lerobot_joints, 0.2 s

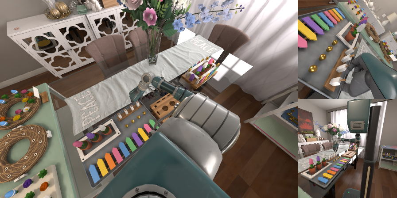R joints -4 42 -4 104 75 -76 -77, 403 -240 107, 13 -2 -99, 12 99 0, 10, tips 16 28 124, 17 63 124, 6 44 74, -10 40 66, -21 39 59. Torso joints 811. Base. Head -46 60. Camera 98 -53 755, 34 -35 -87, -72 -69 0
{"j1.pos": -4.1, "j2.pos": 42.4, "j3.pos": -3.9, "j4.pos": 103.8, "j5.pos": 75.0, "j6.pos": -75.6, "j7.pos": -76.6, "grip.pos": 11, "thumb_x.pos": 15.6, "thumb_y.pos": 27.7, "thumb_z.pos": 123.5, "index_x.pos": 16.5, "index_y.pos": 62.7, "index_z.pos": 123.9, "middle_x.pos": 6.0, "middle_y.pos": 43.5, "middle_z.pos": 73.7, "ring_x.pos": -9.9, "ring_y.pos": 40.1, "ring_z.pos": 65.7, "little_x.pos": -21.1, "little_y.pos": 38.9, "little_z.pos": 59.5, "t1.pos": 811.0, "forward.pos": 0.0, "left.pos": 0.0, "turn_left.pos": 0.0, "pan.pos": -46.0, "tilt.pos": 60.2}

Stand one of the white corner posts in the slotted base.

{"j1.pos": -4.0, "j2.pos": 42.2, "j3.pos": -4.1, "j4.pos": 103.1, "j5.pos": 75.0, "j6.pos": -75.4, "j7.pos": -77.2, "grip.pos": 9, "thumb_x.pos": 15.7, "thumb_y.pos": 30.1, "thumb_z.pos": 123.3, "index_x.pos": 15.6, "index_y.pos": 62.5, "index_z.pos": 124.1, "middle_x.pos": 6.0, "middle_y.pos": 43.6, "middle_z.pos": 74.6, "ring_x.pos": -10.0, "ring_y.pos": 40.9, "ring_z.pos": 66.0, "little_x.pos": -21.1, "little_y.pos": 39.9, "little_z.pos": 59.3, "t1.pos": 811.0, "forward.pos": -0.1, "left.pos": 0.0, "turn_left.pos": 0.0, "pan.pos": -46.0, "tilt.pos": 60.2}
